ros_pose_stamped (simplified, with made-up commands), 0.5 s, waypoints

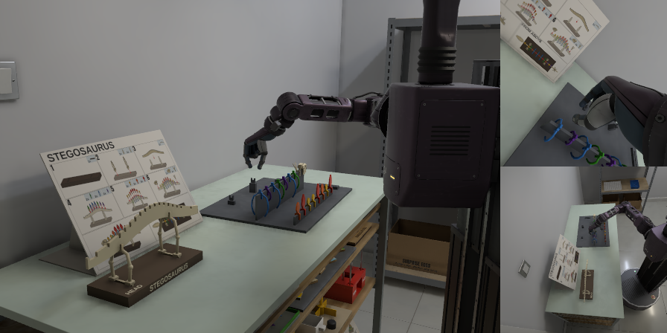R 397 -442 170, 2 0 -100, 91 -41 2, 8, tips 13 24 104, 13 53 105, 5 37 62, -8 34 55, -18 33 50. Base. Camera 359 913 474, 4 -97 -22, -100 -4 0
pose: {position: {x: 0.3968, y: -0.4424, z: 0.1705}, orientation: {x: 0.841, y: 0.541, z: 0.010, w: 0.006}}
gripper: {position: 0.0080}
thumb: {thumb_x: 0.0125, thumb_y: 0.0244, thumb_z: 0.1042}
index: {index_x: 0.0128, index_y: 0.0533, index_z: 0.1051}
middle: {middle_x: 0.0052, middle_y: 0.0366, middle_z: 0.0624}
ring: {ring_x: -0.0083, ring_y: 0.0337, ring_z: 0.0553}
little: {little_x: -0.0180, little_y: 0.0328, little_z: 0.0502}
base: {forward: 0.0000, left: 0.0000, turn_left: 0.000}

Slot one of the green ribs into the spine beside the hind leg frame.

pose: {position: {x: 0.3248, y: -0.5647, z: 0.1297}, orientation: {x: 0.838, y: 0.546, z: 0.004, w: 0.002}}
gripper: {position: 0.0075}
thumb: {thumb_x: 0.0121, thumb_y: 0.0250, thumb_z: 0.1044}
index: {index_x: 0.0126, index_y: 0.0538, index_z: 0.1051}
middle: {middle_x: 0.0051, middle_y: 0.0366, middle_z: 0.0617}
ring: {ring_x: -0.0083, ring_y: 0.0338, ring_z: 0.0551}
little: {little_x: -0.0181, little_y: 0.0329, little_z: 0.0499}
base: {forward: -0.0001, left: -0.0001, turn_left: 0.000}
